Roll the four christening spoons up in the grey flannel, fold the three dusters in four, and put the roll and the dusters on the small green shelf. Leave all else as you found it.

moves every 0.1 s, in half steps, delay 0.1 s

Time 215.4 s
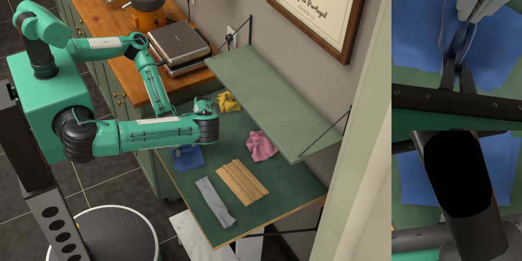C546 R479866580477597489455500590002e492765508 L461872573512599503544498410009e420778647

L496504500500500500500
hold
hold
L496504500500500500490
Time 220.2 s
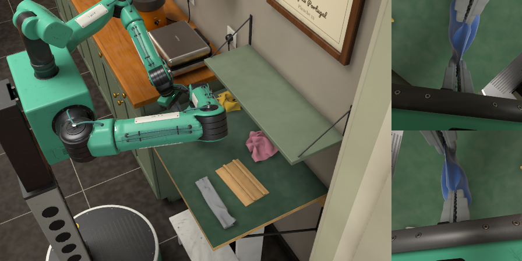C546 R483834587489595528557483581002e498740490 L466834598532595498444517419004e406738669

R512500512508522490500e498488512 L521500526508524490500e494488504
R514500514508524490500 L523498529508524490500
R512500516508524488500 L523498529508524490500
R512500516508524488500 L525500527508524490500
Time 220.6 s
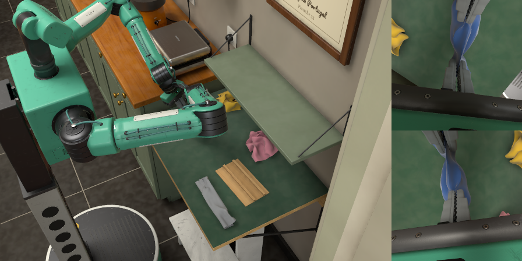C546 R486834590501594535569474568002e497737491 L472834605538593498432527432004e404735670

R516500518510524490500 L527500529508522488500
R518502518510524490500 L529500529510522488500
R516502520508524490500 L529500529510524490500
R518500520508524490500 L531500529508524490500e494504506
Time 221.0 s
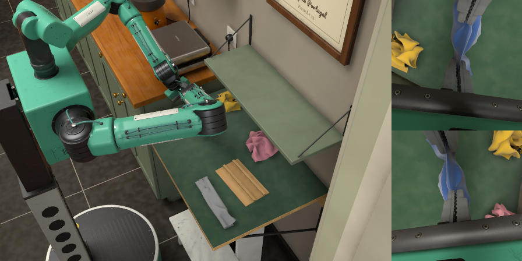C546 R489835595515591540577464553002e497739494 L478834611545589497423537447004e403735672

R518500518510522490500 L531500527508522490500e490520510
R508500510506514494500 L518500514504514494500e492520508
R500498502
hold
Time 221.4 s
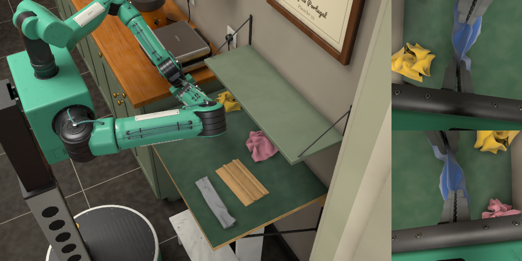C546 R493835598525588541581458540002e497743496 L484835616548587495419542459004e400737673

hold
hold
hold
hold
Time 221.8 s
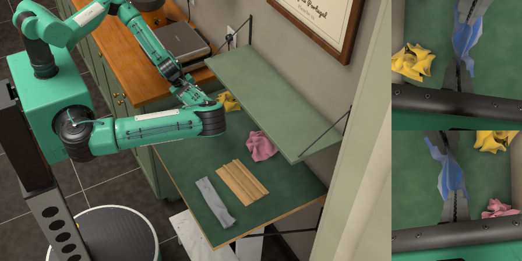C546 R492835598525588541581458541002e497742496 L484835616549587495419542459004e400737674

hold
L498498496
hold
hold
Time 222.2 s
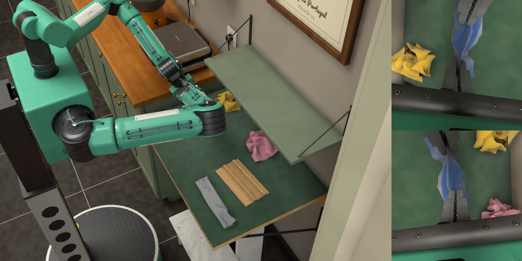C546 R492835598525588541581458541002e497742496 L484835616548587495419542459004e400737673

hold
hold
hold
hold
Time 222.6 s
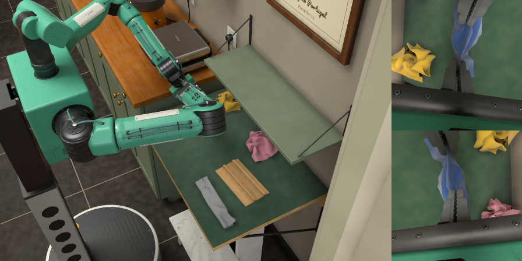C546 R492835598525588541581458541002e497742496 L484835616548587495419542459004e400737673

hold
hold
R502498500502500498500 L500498500502500498500
R516500506506500490500 L514498506506500490500
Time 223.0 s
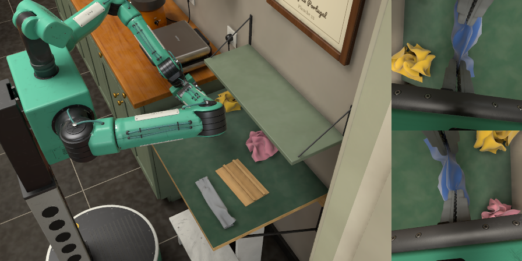C546 R493835598525588542581458541002e497742496 L484835616549587495419543459004e400737673

R530500515510500480500e500514508 L530500515510502480500
R538502519511500476500 L538502519513502476500
R540502521513500476500 L540502521511500476500
R542502521513502476500 L542504519511500476500
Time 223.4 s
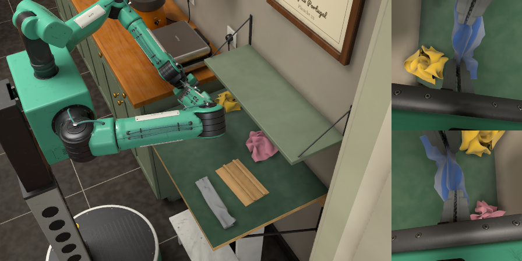C546 R500836602536580547574444538002e497745497 L491835619560580501426556463004e400742674

R544504521513502476500 L544506521513500476500
R548508523512500478500 L548508521513500476500e508540492
R549512525512500478500 L551512525511500476500
R553518527510500478500e492542518 L555518527510500478500
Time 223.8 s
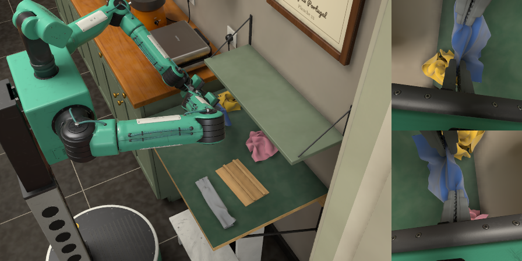C546 R510838607549569553564430532002e496753498 L501837624573568507437571469004e401751673

R551524527510500480500e490544522 L551524525510500480500
R532526517508500486500 L532524515506500484500
R506524502506500490500 L508524502504500490500
R482520490502500496500 L482522492
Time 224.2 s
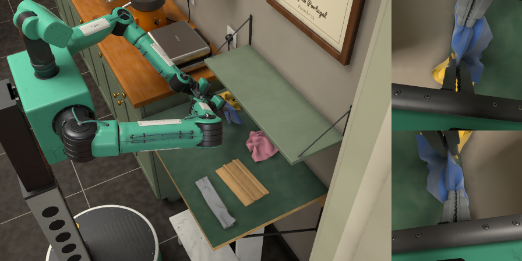C546 R519843612557559557554421527002e495762501 L510843629581558511446580473004e402762671

R468522481500500502500 L466522481500500502500
R462524479498500504500 L462522479498500504500
R462524481498500504500 L462524481498500504500
R466524483498500504500 L464524483498500504500e496512500
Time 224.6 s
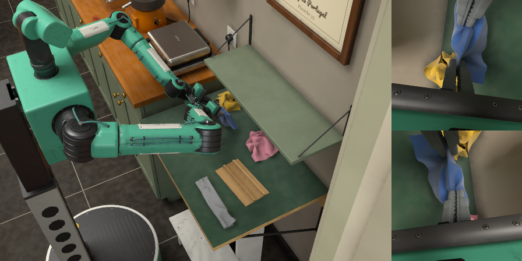C546 R513849608556559557555421527002e494767499 L504848626580559511445579473004e400767671

R466526483498500506500e498508498 L466524483498500506500
R466524481498500506500 L468526483498500506500
R468522483496500504500 L468526483496500506500
R470524485496500504500 L468524483
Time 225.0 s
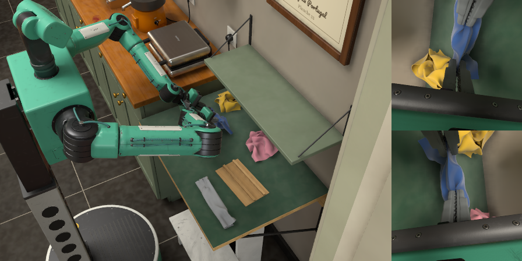C546 R505855604554563556558424529002e493770498 L497854622577563510442576471004e398769671

R472524487498500506500 L472522485498500504500
R474524485 L474524487498500504500
R476522485498500504500 L476524487498500504500
R476522487498500504500 L476522487500500504500
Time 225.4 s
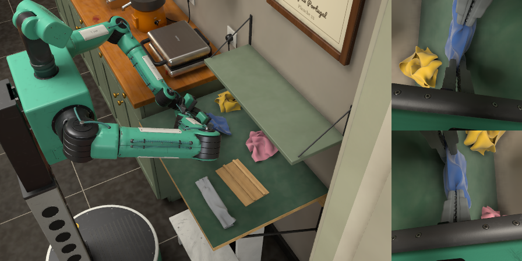C546 R500860602552566555561427530002e493773497 L491860620575565508440574469004e396773672

R476522487498500504500 L476522487500500504500
R478520488 L478520488498500504500e504508494
R482518490498500502500 L480516490
R482516490e498504504 L482514490498500502500
